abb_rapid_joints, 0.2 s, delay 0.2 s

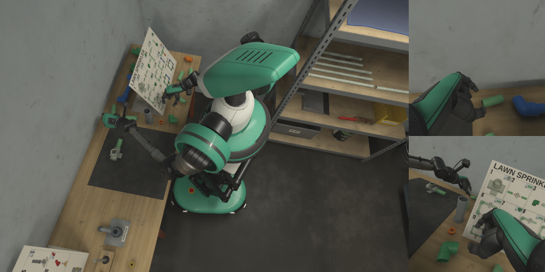R joints 43 62 -82 119 17 -26 71, 387 -87 99, 2 38 -92, 92 36 17, 24, tips 15 20 124, 15 74 126, 7 44 74, -10 40 66, -22 39 59. L joints 19 7 -17 70 -12 -28 73, 628 132 55, 47 -45 -76, -82 -55 -17, 25, tips 15 -19 125, 15 -75 125, 6 -43 75, -10 -40 66, -22 -39 60. Torso joints 362. Base. Camera -114 503 1305, 17 -39 -90, -85 -52 7
T_ROB_R: MoveAbsJ [42.6,62.2,-81.8,118.6,17.3,-26.2,70.7], vmax, fine, tool0;
T_ROB_R: g_MoveTo 24.3;
T_ROB_R: Set_thumb [15.0,19.8,124.1];
T_ROB_R: Set_index [15.3,74.0,125.7];
T_ROB_R: Set_middle [6.6,44.0,73.8];
T_ROB_R: Set_ring [-9.9,39.9,65.9];
T_ROB_R: Set_little [-21.6,39.2,59.3];
T_ROB_L: MoveAbsJ [18.7,6.5,-17.3,70.4,-11.8,-27.9,72.9], vmax, fine, tool0;
T_ROB_L: g_MoveTo 25.5;
T_ROB_L: Set_thumb [14.8,-18.6,124.7];
T_ROB_L: Set_index [15.2,-75.0,125.2];
T_ROB_L: Set_middle [6.2,-43.3,74.5];
T_ROB_L: Set_ring [-9.8,-40.3,66.2];
T_ROB_L: Set_little [-21.7,-38.8,59.8];
Set_torso [361.7];
Set_base [0.0,0.0,0.0];

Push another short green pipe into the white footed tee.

T_ROB_R: MoveAbsJ [42.4,62.4,-81.9,118.3,17.1,-25.8,70.6], vmax, fine, tool0;
T_ROB_R: g_MoveTo 24.2;
T_ROB_R: Set_thumb [15.1,19.6,124.1];
T_ROB_R: Set_middle [6.6,44.0,73.9];
T_ROB_R: Set_ring [-10.0,40.6,65.0];
T_ROB_R: Set_little [-21.4,39.3,59.2];
T_ROB_L: MoveAbsJ [18.8,6.6,-17.5,69.7,-12.3,-27.5,73.5], vmax, fine, tool0;
T_ROB_L: g_MoveTo 25.3;
T_ROB_L: Set_thumb [14.7,-18.7,124.7];
T_ROB_L: Set_index [15.0,-75.1,125.2];
T_ROB_L: Set_middle [6.1,-43.3,74.1];
T_ROB_L: Set_ring [-9.2,-40.4,66.3];
T_ROB_L: Set_little [-21.5,-38.9,59.9];
